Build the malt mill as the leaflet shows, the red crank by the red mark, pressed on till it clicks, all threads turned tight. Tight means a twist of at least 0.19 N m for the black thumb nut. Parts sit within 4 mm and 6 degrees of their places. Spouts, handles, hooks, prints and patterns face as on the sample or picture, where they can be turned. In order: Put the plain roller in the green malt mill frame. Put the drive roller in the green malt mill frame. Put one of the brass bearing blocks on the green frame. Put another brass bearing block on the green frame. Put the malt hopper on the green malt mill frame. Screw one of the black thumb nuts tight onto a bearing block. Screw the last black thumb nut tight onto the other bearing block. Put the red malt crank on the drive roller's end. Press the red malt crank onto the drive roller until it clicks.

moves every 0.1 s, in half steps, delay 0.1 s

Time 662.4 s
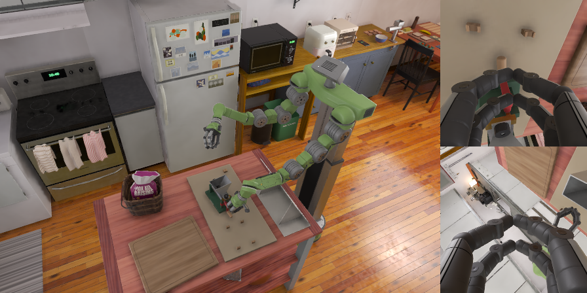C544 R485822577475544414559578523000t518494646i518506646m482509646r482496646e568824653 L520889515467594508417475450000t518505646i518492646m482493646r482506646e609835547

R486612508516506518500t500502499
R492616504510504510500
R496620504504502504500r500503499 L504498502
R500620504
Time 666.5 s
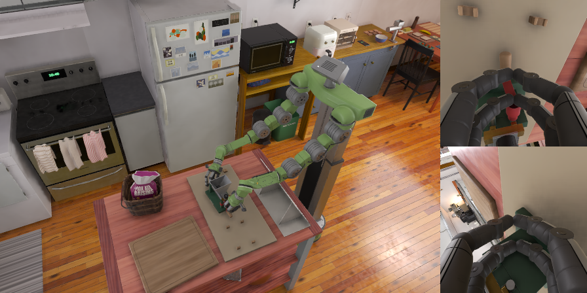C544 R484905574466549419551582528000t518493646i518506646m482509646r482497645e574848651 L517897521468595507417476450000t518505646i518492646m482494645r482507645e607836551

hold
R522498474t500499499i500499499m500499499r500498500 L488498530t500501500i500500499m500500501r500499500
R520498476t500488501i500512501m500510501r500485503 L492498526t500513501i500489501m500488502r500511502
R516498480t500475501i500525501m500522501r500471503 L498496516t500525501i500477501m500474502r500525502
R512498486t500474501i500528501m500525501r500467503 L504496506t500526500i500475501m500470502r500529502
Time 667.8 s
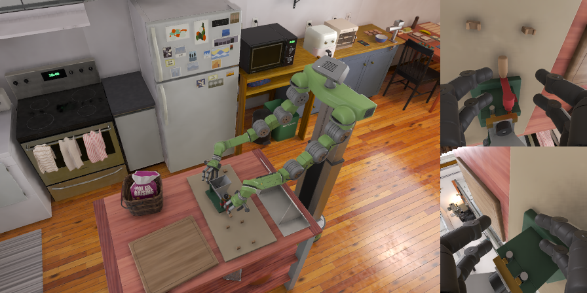C544 R482898579467550420550581530052t518466646i518534646m482542646r482465646e574846653 L521886515466594509417475450051t518534646i518467646m482465647r482534647e609835547

R496470516t500501500m500493500r500502500 L506486500t500499500r500499500
R500482510 Lm500501500
R500488504
hold
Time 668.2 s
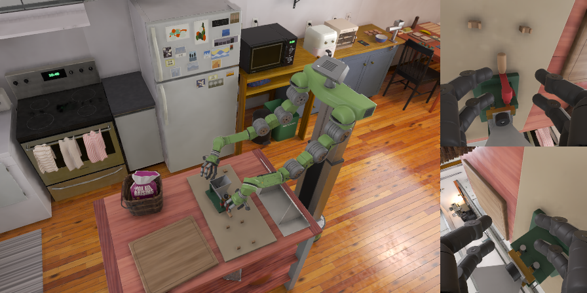C544 R480893582467550420550581530050t518467647i518533646m482534646r482467646e574845655 L521884515467594509417475450050t518533646i518467646m482466647r482534647e609835547

hold
hold
R500486514 L510484492
R496472528 L518470480
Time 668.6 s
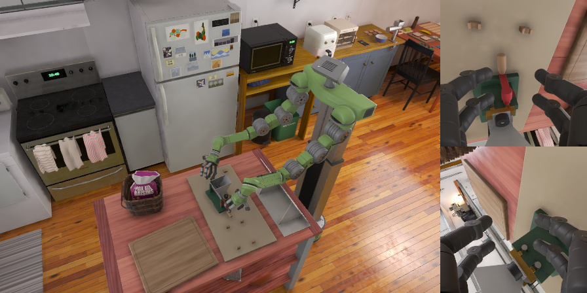C544 R480892582467550420550581530050t518467647i518533646m482534646r482467646e574845655 L521884515467594509417475450050t518533646i518467646m482467647r482533647e609835547

R492456546 L524452466
R492450552 L528446462
R492456546 L524450466
R496472532 L518468478
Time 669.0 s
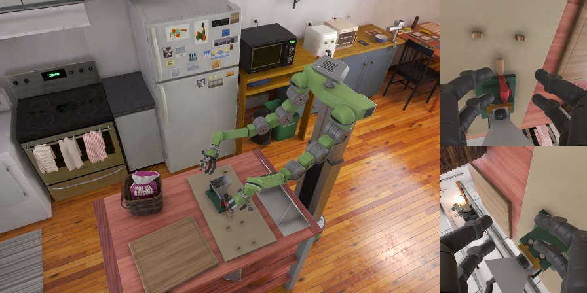C544 R478885590467550420550582530050t518467647i518533646m482534646r482467646e574845658 L525876508466594509417475450050t518533646i518467646m482467647r482533647e610832543

R498484516 L510484490
hold
L502498500
hold
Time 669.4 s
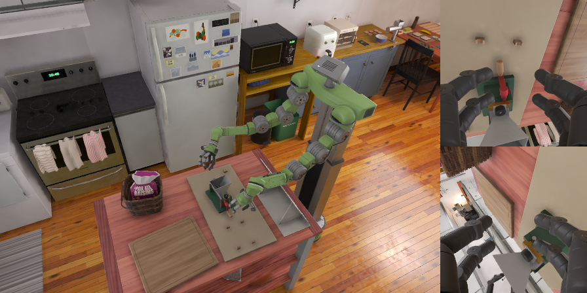C544 R477881594467550420550581530050t518467647i518533646m482534646r482467646e574844660 L527872505467594509417475450050t518533646i518467646m482467647r482533647e611830541

hold
hold
hold
hold
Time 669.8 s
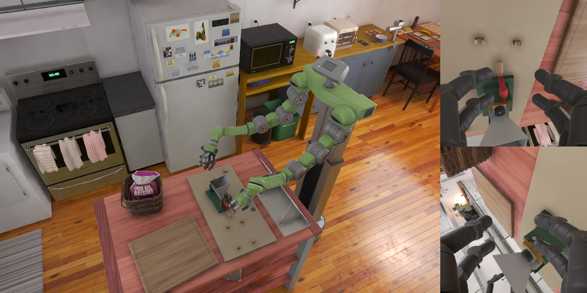C544 R477881594467550420550581530050t518467647i518533646m482534646r482467646e574844660 L527871505467594509417475450050t518533646i518467646m482467647r482533647e611830541

hold
hold
hold
hold
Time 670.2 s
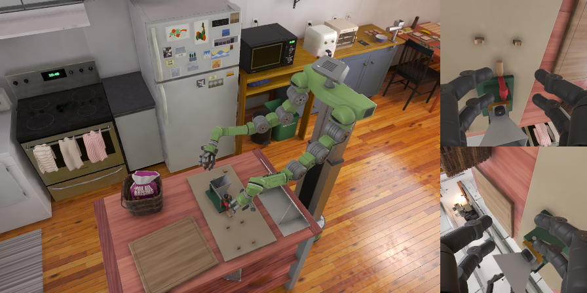C544 R477881594467550420550581530050t518467647i518533646m482534646r482467646e574844660 L527872505467594509417475450050t518533646i518467646m482467647r482533647e611830541

done
